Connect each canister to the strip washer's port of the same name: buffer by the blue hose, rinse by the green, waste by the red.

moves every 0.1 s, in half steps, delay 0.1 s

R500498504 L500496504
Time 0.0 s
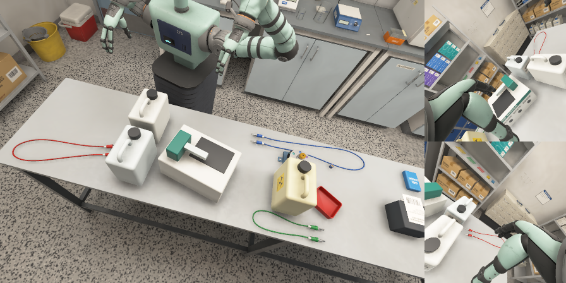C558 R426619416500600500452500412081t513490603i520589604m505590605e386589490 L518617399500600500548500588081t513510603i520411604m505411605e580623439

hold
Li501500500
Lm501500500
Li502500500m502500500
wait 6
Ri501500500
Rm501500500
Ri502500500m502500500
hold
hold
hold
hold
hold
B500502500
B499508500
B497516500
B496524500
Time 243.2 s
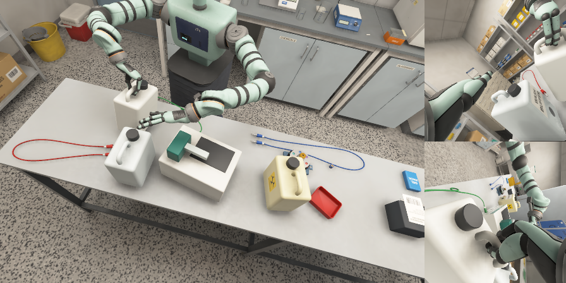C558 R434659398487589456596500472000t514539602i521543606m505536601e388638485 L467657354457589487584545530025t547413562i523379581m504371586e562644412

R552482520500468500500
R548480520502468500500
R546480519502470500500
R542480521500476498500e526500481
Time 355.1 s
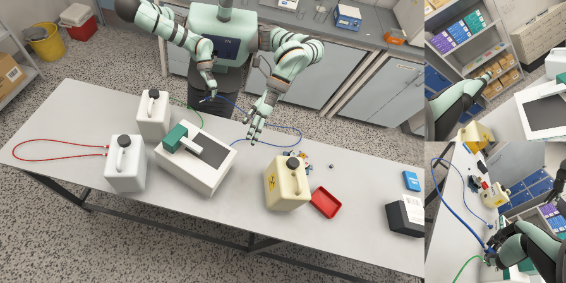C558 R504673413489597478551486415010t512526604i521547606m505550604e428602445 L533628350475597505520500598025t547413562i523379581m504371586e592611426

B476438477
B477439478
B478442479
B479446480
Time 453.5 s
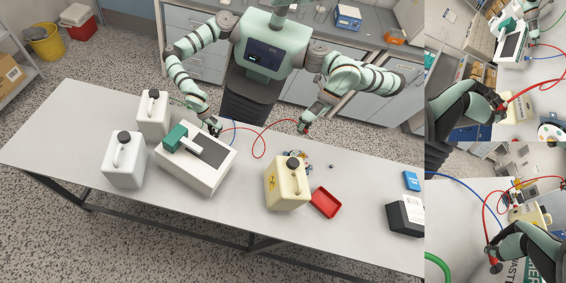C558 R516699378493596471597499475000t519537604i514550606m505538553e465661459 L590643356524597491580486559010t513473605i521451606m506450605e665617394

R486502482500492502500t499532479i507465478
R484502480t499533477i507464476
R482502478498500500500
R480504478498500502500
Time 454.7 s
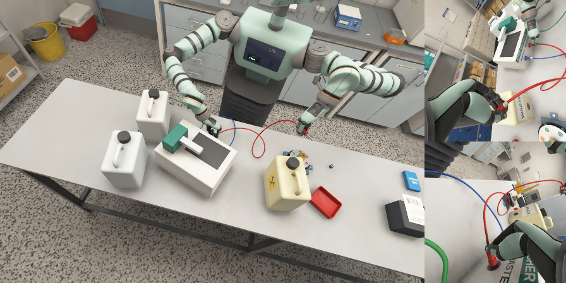C558 R515699377494596471598500479000t519539603i513548605m505537555e465661458 L589643355524597492580485559010t513473605i521451606m506450605e665618393

Rm500500503
Lt502486495
hold
Rt496500499i500497499m500500501
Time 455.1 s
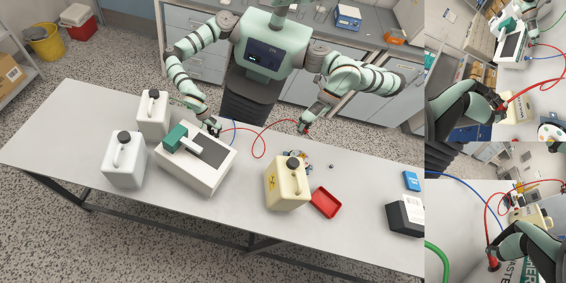C558 R515699377494595471598500479000t517538604i513548605m505537558e465661459 L590643355524597491580486559010t513473605i521451606m506450605e665617394

R500506502500502500500t496492500i500502500m500500502
R500506502500510500500t496486501i499506501m500499503
R500508502500518500500t496486501i499507500
R502506502500522500500t497488501i500506501m500500502
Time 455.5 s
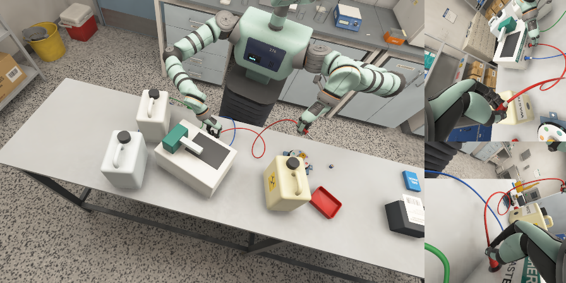C558 R515699377493596471597500476000t515532604i513551605m505536561e465661459 L590643355524597492580486559010t513473605i521451606m506450605e665617394

R501504506500522500500t499495500i500503500
R501502506500514500500t500499500i500501500
R502498504i500499500
hold
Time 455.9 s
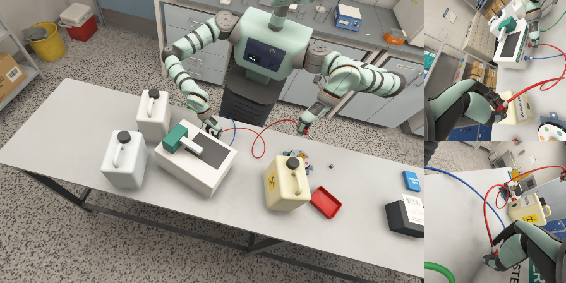C558 R515701378489596473592500462012t513522604i513556605m506536562e464661461 L590643355524597492580486559010t513473605i521451606m506450605e665617394

hold
hold
hold
R500492502
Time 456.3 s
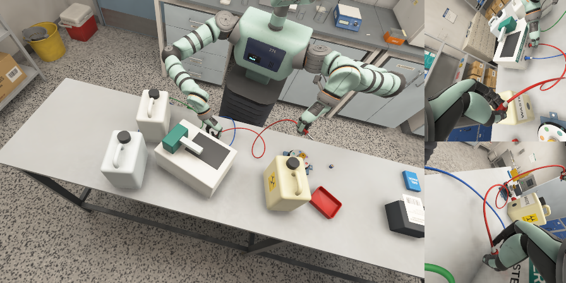C558 R515701378489596473592500462011t513523604i513555606m506536562e464661461 L590643355524597492580486559010t513473605i521451606m506450605e665617394

R498488502
R498490502
hold
hold
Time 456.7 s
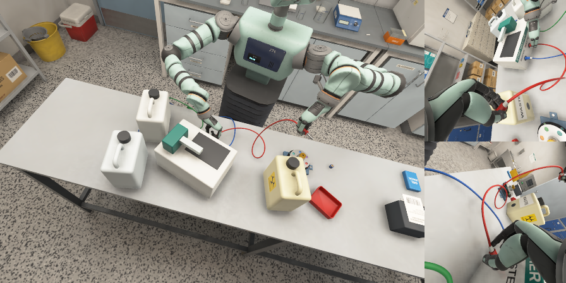C558 R515700377489596473592500462011t513523604i513555606m506536562e464660460 L590643355524597492580486559010t513473605i521451606m506450605e665617394

Rt500502500i500498500
Rt500507499i501492498m500500499
Rt500502500i500497500m499500500
Rt500504500i500496500
Rt500503500i500502500
hold
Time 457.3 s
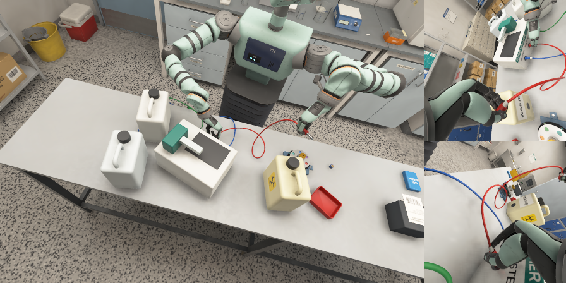C558 R515700377489596473592500462005t513526604i513552605m505536562e464660460 L590643355524597492580486559010t513473605i521451606m506450605e665617394

Rt500504500i500502500m501500500
hold
Rt499503500i499501500
Rt499500500i500499500
Rt501510496i502489496m500500499
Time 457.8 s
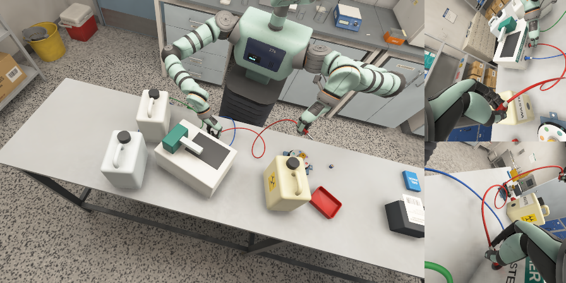C558 R515700377489596473592500462001t513531604i513553605m506536562e464660460 L590643355524597492580486559010t513473605i521451606m506450605e665617394

Rt503521490i504478491m500500497
Rt503522489i504478490
Rt500513495i502486495m500500497
Rt500510496i502489496m500500497
hold
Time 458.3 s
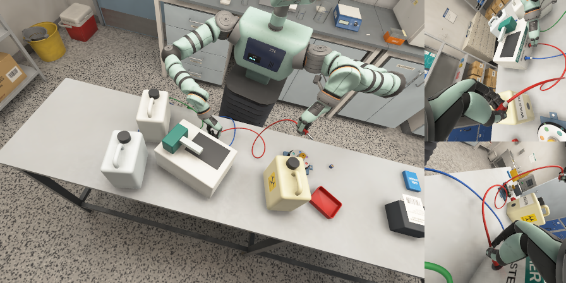C558 R515700377489596473592500462000t514535603i513550604m506537559e464660460 L590643355524597492580486559010t513473605i521451606m506450605e665617394

Ri502488496m500500497
Rt501512495i503486495
R498496500500492502500t501514494m500500497
R494498495500482502500i502485494
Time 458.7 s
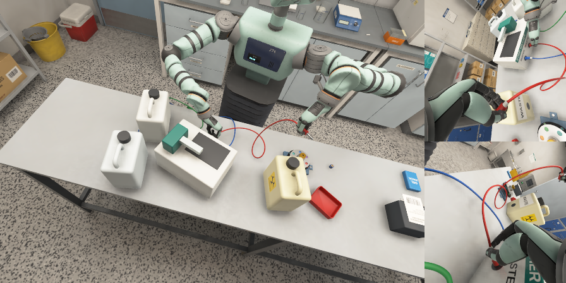C558 R515700377489596473593500463000t514534603i514550605m506537556e464660460 L590643355524597492580486559010t513473605i521451606m506450605e665617394

R493498493500480500500m500500498
R491498491500480500500t499517492i502481491m500501498
R489498489500484500500t499520490i504478489
R489498487498488500500t499523488i504474487
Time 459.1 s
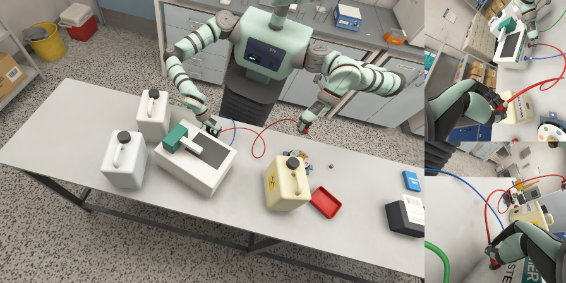C558 R514700376493596472597500477000t519536603i515550605m506537553e466661458 L590643356524597491580486559010t513473605i521451606m506450605e665617394

R489500487498492500500t498526485i503471483
R489500489t498528483i505468481
R489498491t498528482i506467479
R491498495500502502500
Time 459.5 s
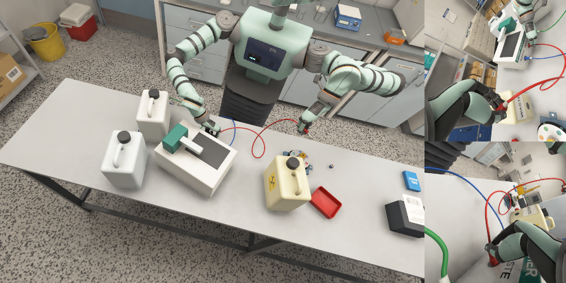C558 R514700375495596471598500482000t521539601i514550605m506538553e467662457 L590643356524597491580486559010t513473605i521451606m506450605e665618394

R499498506500506502500
R506498517500508500500
R506498515500506500500
hold
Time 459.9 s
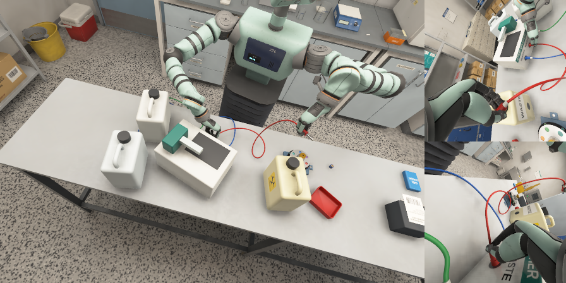C558 R514700376494596472598500479000t518539602i513550605m506538553e466661458 L589643354524597492580485559010t513473605i521451606m506450605e665618393

R507496513t500529481i508466478
hold
hold
R502496504500500500500
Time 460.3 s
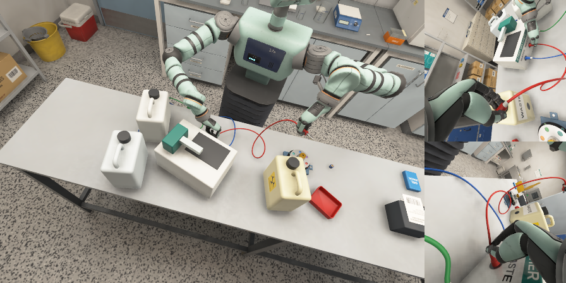C558 R514700376493596471598501478000t517538603i513550605m506538553e465661459 L589643355524597492580486559010t513473605i521451606m506450605e666617394

hold
hold
hold
hold
R500496504
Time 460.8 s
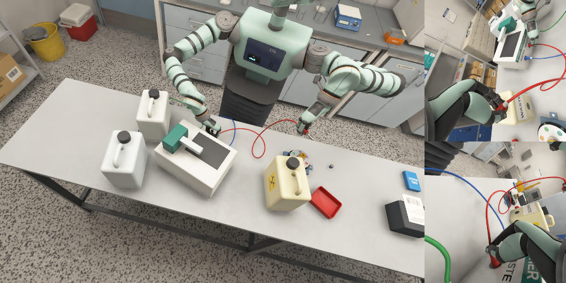C558 R514700376493596471598501478000t517538603i513550605m506538553e466661459 L589643355524597492580486559010t513473605i521451606m506450605e666617394

hold
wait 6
L499504508500504502500
Rt499520488i505473486m500500502 L501510512500506502500
R503488506t497500498i502491496m500499506 L501514512500506502500
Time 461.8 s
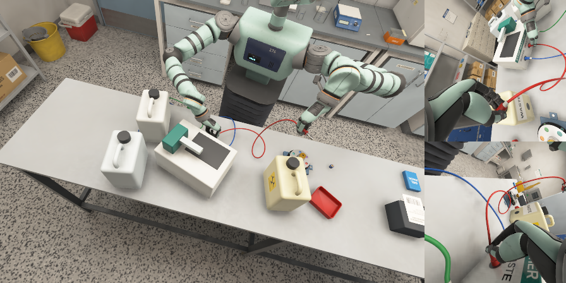C558 R514700376493596472598501478000t518538603i513550605m506538553e466661458 L589644355523597491580486558010t513473605i521451606m506450605e666618394

R507476511t495485502i500505500m499500506 L500516514500508502500
R508458517500504498500t495484502i499508501m499499507 L502518516500510502500
R509442523502512496500t497485502i499511502 L502522518500510502500
R513426530505520493500t499493501i499505501 L500524518500510504500
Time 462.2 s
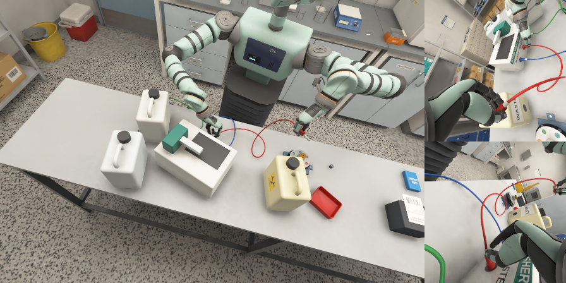C558 R515695378493596472597500477004t514528604i513553605m505537559e464658459 L590648358521597490584487553010t513473605i521451606m506450605e669620395

R514414534505526491500m500500502 L500528518500512504500
R510416533507530489500 L502530518500514504500
R505426529507532489500t500499500i500501500 L502530520500514504500
R498440520507532489500t500494500i500506500 L502530518500512504500
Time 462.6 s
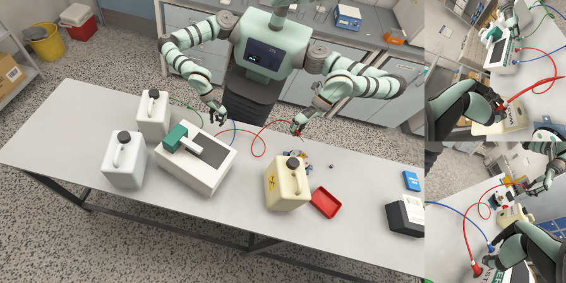C558 R518678385494597477591495458014t513521605i513558606m505536562e460648463 L590655361517598487589490545010t513473605i521451606m506450605e673623397

R490452513508532487500t500499500i500501500 L500530516502512502500
R487458511508534487500t500495500i500505500 L498532514502514502500
R485458508507534489500t500499500i500501500 L499532512500514504500
R485458508507534489500t500494500i500506500 L499530512500514504500
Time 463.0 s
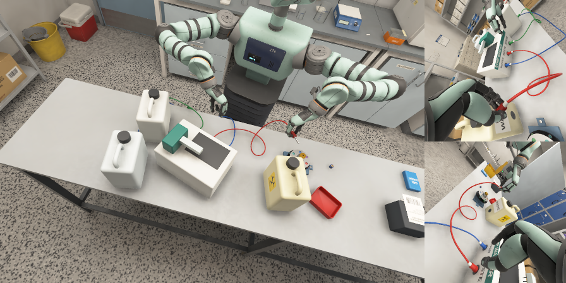C558 R517667388498599483576491436018t513518605i513561606m505536563e457639467 L590663364514598486593492535010t513473605i521451606m506450605e676625398

R487458511507534489500t500499500i500500499 L499530510500514504500
R487458511507534489500t500494500i500505500 L499530508500512504500
R485460508507532489500t500490500i500510500 L500530504500512504500
R479464506507532489500t500485500i500515500 L498530502500514502500
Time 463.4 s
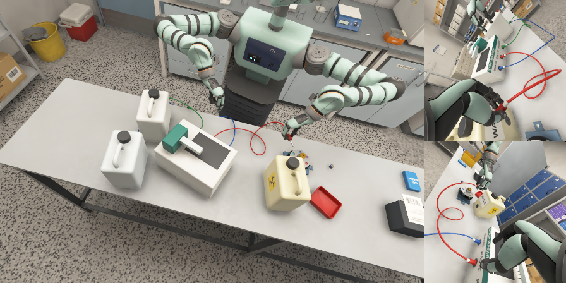C558 R514658390503599489556489418024t512514605i513564605m505536563e456632471 L589670366509598484597495526010t513473605i521451606m506450605e678628399

R473468503507534489500t500483499i500517499 L498530502500514502500
R464478498507534489500t500484498i500516498 L498530502500512504500
R457484493507534489500i500510498 L496528502500512504500
R451488492507534489500 L496526502500512502500
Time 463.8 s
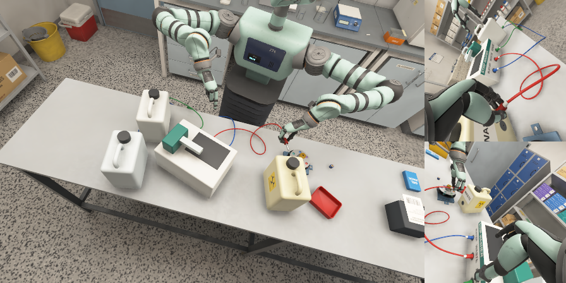C558 R508652390510599493532490406052t512496604i513585605m505536563e455626474 L589678366505599484599497516010t513473605i521451606m506450605e679631399

R451488492507534489500 L498522502500510502500t503485495m499504498
R451488490507534489500 L498518502500508502500
R451490490507534489500 L500516502500506502500
R453490493507532491500 L500512502500506502500
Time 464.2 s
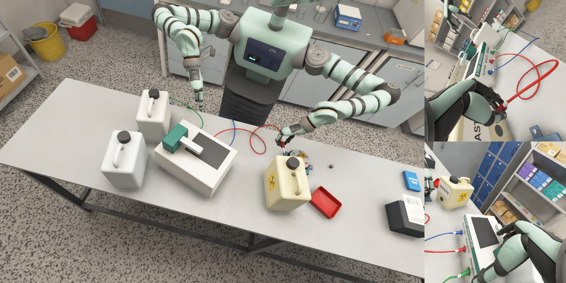C558 R497650387518598496505495400060t512490603i513589604m505536563e455624477 L588683366502599483600499507010t513473605i521451606m505450605e679634399

R459488493505530493500 L500508502
R468492494505522494500 L500504502500502500500
R480494498502514496500 L500500502500502502500
L500498502
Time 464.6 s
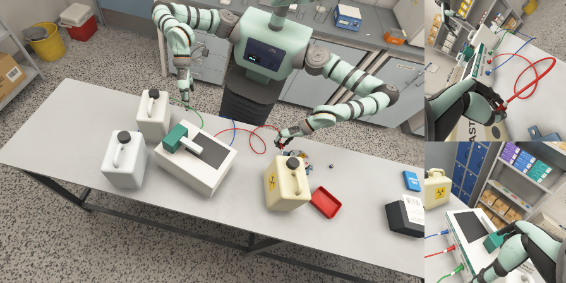C558 R488648385523597496484500401060t512490603i513589604m505536563e455622478 L588686365501599483600500504010t513473605i521451606m505450605e679636398

R498496504500502500500
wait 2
R502498502
hold
R502498502
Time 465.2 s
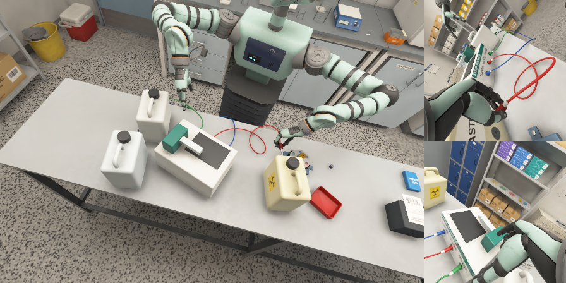C558 R487648385524597496480501402060t512490603i513589604m505536563e455622478 L588686365500599483600501504010t513473605i521451606m505450605e679636399

R502498502
R502498502 L502498502
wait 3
Rt501500500i500499501
Rt513507502i501505498m500500505
Rt540531498i504517492m499509526
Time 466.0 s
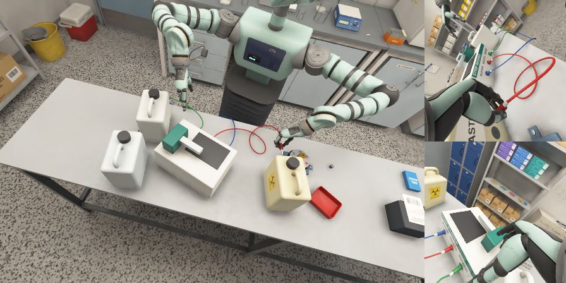C558 R487648385524597496480501402060t513490603i513589604m505536563e455622478 L588687365500599483600501504010t513473605i521451606m505450605e679636399

Rt550557484i507523486m498545542
Rt534575467i508525481m499582524
Rt499571461m500583496
hold
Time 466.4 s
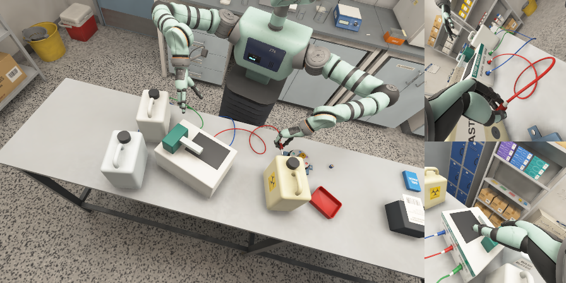C558 R487648385524597496480501402039t568552583i520614588m503595606e455622478 L588687365500599483600501504010t513473605i521451606m505450605e679636399

Rt483522487i502504496
Rt490508495m500505494 Lt502486495i497510496m500504499
Rt494504498m500502498
Ri500501499 L498496504 B500500501
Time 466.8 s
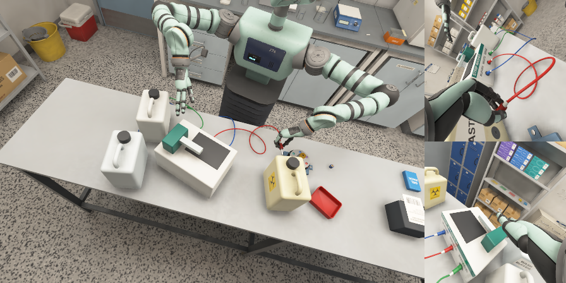C558 R487648385524597496480501402026t549586563i523621581m504628586e455622478 L588687365500599483600501504010t513472604i520451606m505450605e679636399

Ri500501498 L494496503500502500500 B500501502
L492498503 B501501504
L489498505498502500500 B501501505
Ri500501499 L485496504498504500500 B501502507
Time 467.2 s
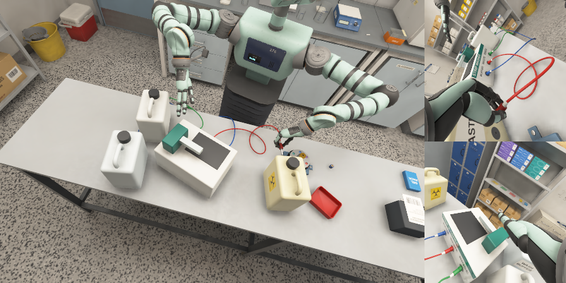C558 R488648384524597496481500402025t547587562i523620582m504629586e455622477 L588687365500599483600501504010t513472604i520451606m505450605e679636398

L483496506500504500500 B501502508
L481498508500504500500 B502502510
Ri500501498 L477498509500504500500 B502503511
L473496507500504500500 B502503512
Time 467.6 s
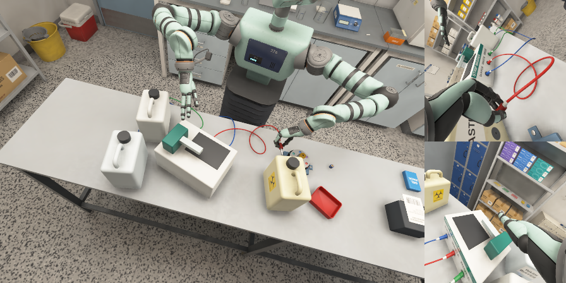C558 R492648380524597497484501401025t547587562i523621581m504629586e456622473 L588687366500598483600500503010t513472604i520451606m505450605e679638397

L471496509500506500500 B503503514
Ri500501499 L469496510500506500500 B503504515
L467498510500506500500 B503504516
L466496512500508502500 B503504517
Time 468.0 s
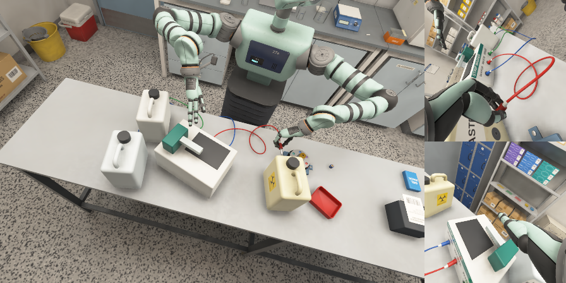C558 R498648374524597498488501401025t547587562i522620582m504629586e458622466 L587686365501599483600500503010t513472604i520451606m505450605e679640396

Ri500502498 L462496512500508502500t501486495 B503505519
L460498512500508500500 B503505519
L458498513500508500500e465504476 B504505520
L456496513500508500500 B504505521
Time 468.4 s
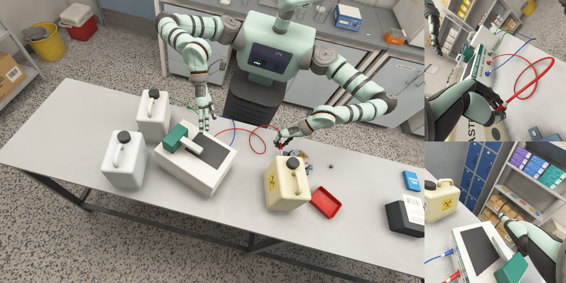C558 R507648368524597499494501400025t547587562i522621581m504629586e461622457 L587687366500599483600500503010t512472604i520451606m505449605e680642394

L454496513500508500500 B504505522
L454498513500510500500 B504505522
L454496515498510502500 B504506523
L454496515498510502500 B504506523
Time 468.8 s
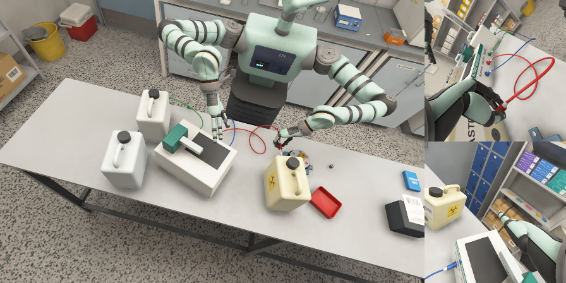C558 R517648360524597501501501400025t547587562i522621581m504629586e466622446 L587687365500599483600500503010t512472604i520451606m505449605e680643393

L454496515500510500500 B504506523
L452498515500510500500 B504506524
L450496514500508502500 B504506524
L450496514500508502500 B504506524
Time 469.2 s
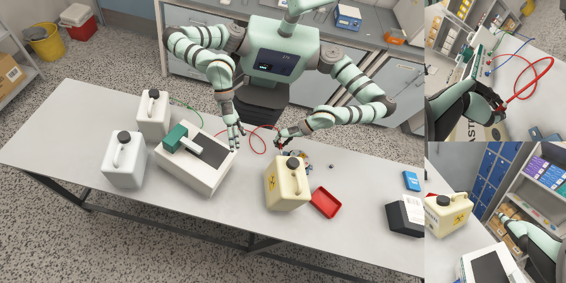C558 R529648353524597503508501400025t547587562i522621581m504629586e471622435 L587687365500599483600500503010t512472604i520451606m505449605e681644392

L450496516500510500500 B504506524
L452496515500510500500 B505506524
L454498515500510500500 B505506523
L454498513500510500500 B504506523
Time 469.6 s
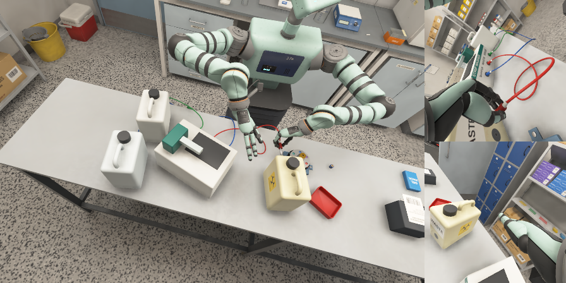C558 R541648346524597504516501401025t547587562i522621581m504629586e478622424 L587686366500599483600500503010t512472604i520451606m505449605e680645392

L454498515500510502500 B504505523
L454496517498508502500 B504505522
L454496515498508500500 B503505521
L458496513500508500500 B503505521
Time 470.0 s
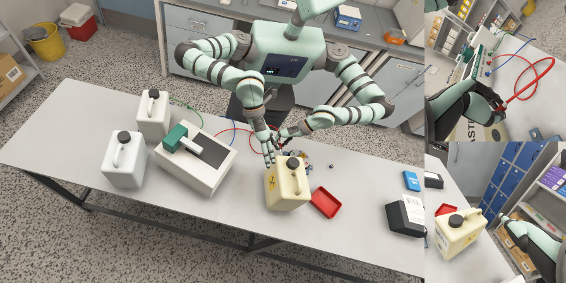C558 R553648341524597506523501403025t547587562i522621581m504629586e485622414 L587686366500598483600500503010t512472604i520451606m505449605e680646392

L460496514500508500500t503486495i499509497m500505497 B504505520
L462496512500508502500 B504505519
L465498510500508502500 B503505518
L467498510500506500500 B503504517
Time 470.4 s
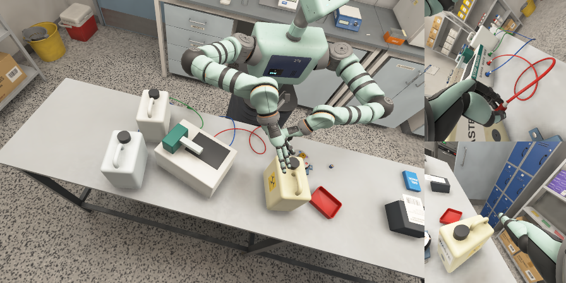C558 R564648337523597508529501404025t547587562i522621581m504629586e491622405 L587686366500599483600501502010t512472604i521451606m505449605e680647393

L468496512500506500500 B503504516
L471496511498506500500 B502504515
L475496509498506500500 B502503513
L477496509 B502503512
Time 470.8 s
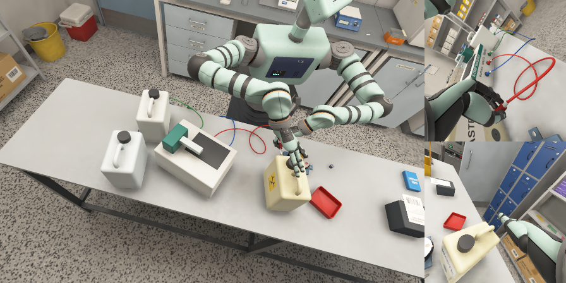C558 R572648335523597509533501406025t547587562i522621581m504629586e497622399 L587687366500598483600500503010t512472604i521451606m505449605e680647394

L479498508500504502500 B502503511
L483498506500504502500 B502502509
L485496506500504500500 B502502508
L487496507 B501502506
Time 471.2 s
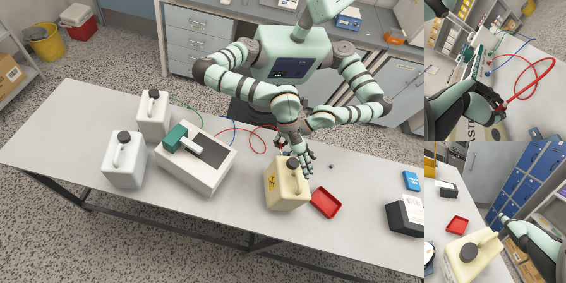C558 R578648333523597509536501407025t547587562i522621581m504629586e501622395 L587686366500598483600501503010t512472604i521451606m505449605e680647395

L491496505 B501501505
L495496506 B501500503
L498498504 B500500502
L498498502500502500500
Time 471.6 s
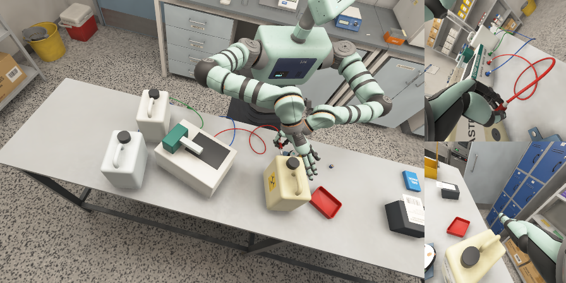C558 R581648333523597510537501407025t547587562i522621581m504629586e503622393 L587686366500599483600500503010t512472604i521451606m505449605e679647395

hold
hold
hold
L502506498
L501514494498498500500
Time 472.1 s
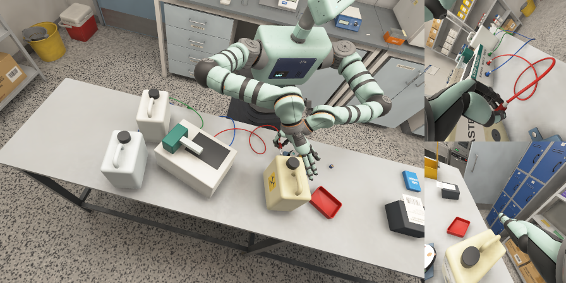C558 R581648333523597510537501407025t547587562i522621581m504629586e503622393 L587686366500599483600500502010t512472604i521451606m505449605e679647395

L501518492
L501522490498498500500
L501524488
L501522490498498500500
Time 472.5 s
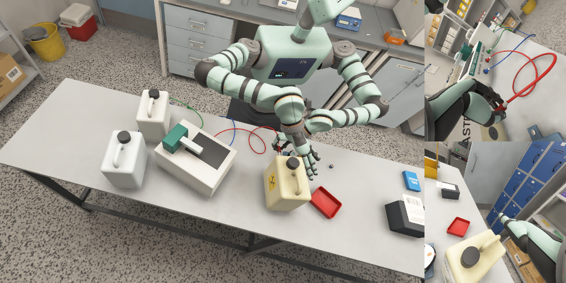C558 R581648333523597510537501407025t547587562i522621581m504629586e503622393 L587691363501598482600500504010t512472604i521451606m505449605e678650395

L503522490496498500500
L501522488
L501518490498498500500
L501512490
